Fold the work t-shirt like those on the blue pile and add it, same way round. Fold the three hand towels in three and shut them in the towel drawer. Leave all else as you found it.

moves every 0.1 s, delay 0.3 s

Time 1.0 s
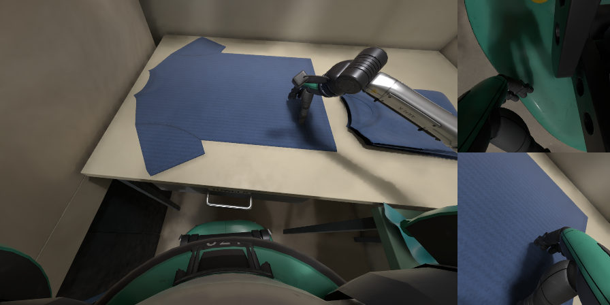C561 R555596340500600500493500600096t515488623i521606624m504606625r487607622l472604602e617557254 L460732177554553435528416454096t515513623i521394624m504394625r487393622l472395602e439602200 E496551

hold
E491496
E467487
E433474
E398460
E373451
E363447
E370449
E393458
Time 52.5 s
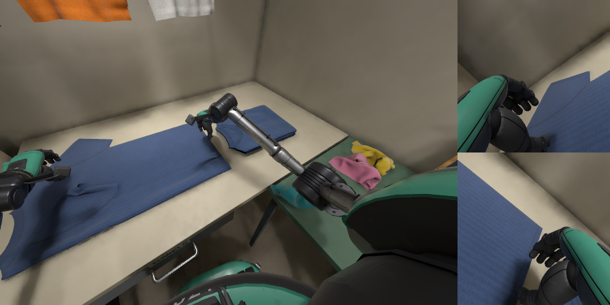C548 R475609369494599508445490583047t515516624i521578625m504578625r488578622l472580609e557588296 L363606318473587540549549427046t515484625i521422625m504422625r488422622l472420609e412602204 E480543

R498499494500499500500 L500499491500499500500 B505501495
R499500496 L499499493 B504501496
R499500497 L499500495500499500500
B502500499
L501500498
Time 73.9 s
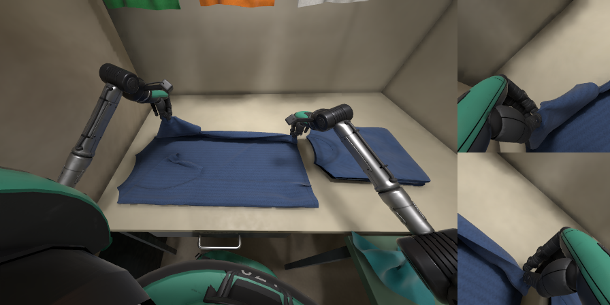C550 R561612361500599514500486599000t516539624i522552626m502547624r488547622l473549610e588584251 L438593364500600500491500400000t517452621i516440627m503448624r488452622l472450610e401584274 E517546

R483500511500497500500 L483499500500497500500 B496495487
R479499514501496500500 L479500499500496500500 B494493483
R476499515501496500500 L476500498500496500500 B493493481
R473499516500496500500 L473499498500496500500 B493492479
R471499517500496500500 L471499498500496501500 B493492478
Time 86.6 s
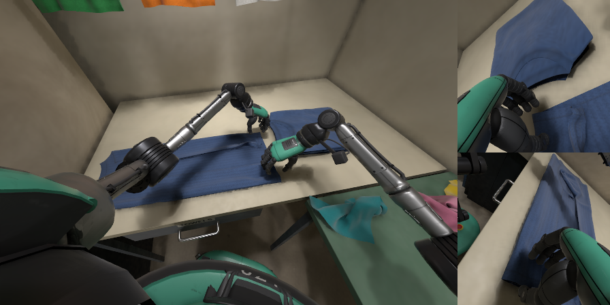C550 R537617319499600500400499490042t515519624i521576625m504575625r487576622l472578609e593580250 L526617371500600500405500469042t515482625i521425626m504424625r487424622l472423610e450577302 E517546

R500513500499498503500 L504513501
R500510500 L502510501500501500500
R500509500 L501508500
R501510500 L501509500
R501508499 L501509500
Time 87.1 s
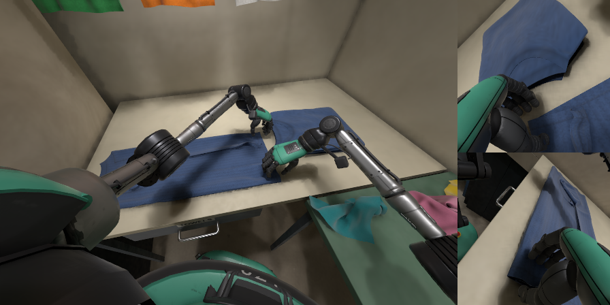C550 R537622319489599499402489485042t515519624i521576625m504575625r487576622l472578609e591582249 L530622372496600499403496477041t515482625i521425626m504426625r487424622l472423610e457573303 E517546

R500506499
L500503500
R500506500
Rt501499500 Lm500498500
hold
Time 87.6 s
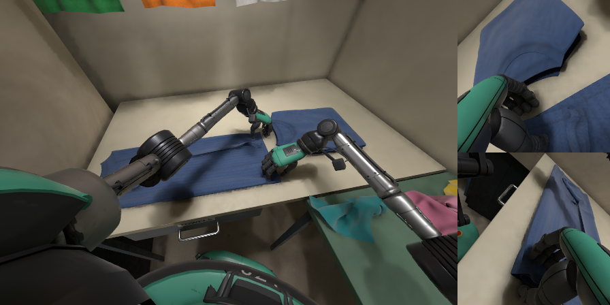C550 R537624320490599499402490485041t514519624i521576625m504575625r487576622l472578609e591583249 L530625373497600499403497477042t515482625i521425626m504425625r487424622l472423610e459574303 E517546

Rr500496500l501496500 Lt501497500i500502500m500501500r500505500l500504500
R499505499t501507500i500496500m500498500r500495500l501494500 L499503500t501491499i500505499m500503500r500507500l500506500
R498505499t501515498i499492499m500496499l500495500 L498503500t502483496i500509498m500505499
R496505499t503526493i499487497m500493498r500498500 L497503500t503472492i499514497m500508498r500504500l500504500
Rt502524493i500488497m500493498r500497500l500497500 L496502500t503475492i499513497m500508498r500503500l500504500
R497502500500500501500t502522492i500486497m500491499r500495500l500496500 L496501499t502479492i500512497m500508498r500504500l501504500
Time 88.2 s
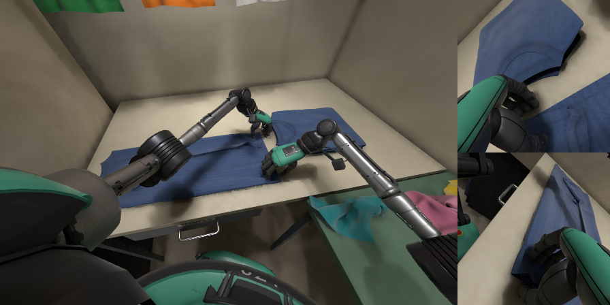C550 R537624320490600499402490484041t515519624i521575625m504575625r487572622l473574609e591583249 L530625373496600499403496477039t514481624i521427625m504426625r487428622l472426610e459574303 E517546

R497502499t501513496i500489498m500493500r500495500l500495500 L497500499t501486495i500510497m500507499r500505500l501505500
R497501499t501509497i500490498m500493499r500495500l500495500 L497500499i500511497m500506499r500505500l500505500
R498501500t501510496i500489497m500493499r500495500l500494500 L497500500t501487495i499512497m500507499r500504500l500504500
R497502500t501511496i499488497r500495500l500495500 L497501500t501486494i499514496m500507498r500504500l500503500
R497502499t501512495i499488496m501494499r500496500l500496500 L497501500t501485494m501508498r500503500l500503500
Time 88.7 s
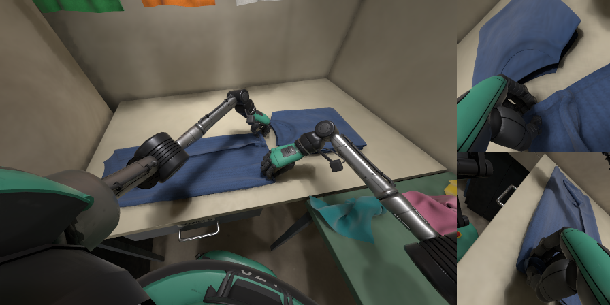C550 R535625319489599498402489484001t517547617i521561623m504564623r488566622l472569609e590583249 L528626372496600499403496477004t517456618i521438623m504436623r487435622l473433610e457575303 E517546

R497502499t501514494i499487495m501493498r500496500l500497500 L497501499t501484493i500516495m501508498r500503500l500503500
R497502500i500486495l500497500 L496501499l500503500
R496502500 L496501499t501483492i500517494m500509497r500503500l500503500
Rt501515494i499485495m500493498r500498500 L496501500t501482492i499517494r500503500
R497502499t501515493l501499500 L497501500i499518494m500509497l500502500
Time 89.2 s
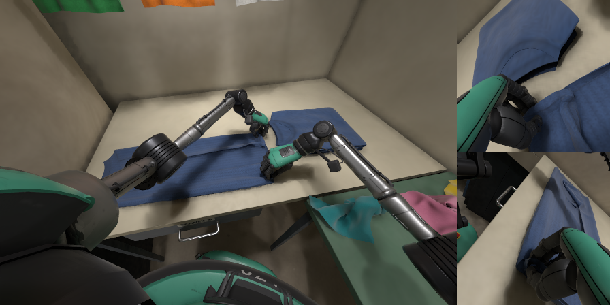C550 R534625319489599499402489484000t517547619i521560624m504560624r488559622l472561609e590584249 L527626372497600499403497477002t517456620i520438625m504438625r487441622l472439610e455576302 E517546

hold
Rt502516492i499483494m500492497r500499500l500498500 Lt501481491i500519493m501509496r500502500l500502500
Rr500499500 Li500519493m501510496r500502500
hold
Rt502517492m501492497r500499500l500499500 Lt501480490i499520492r500502499
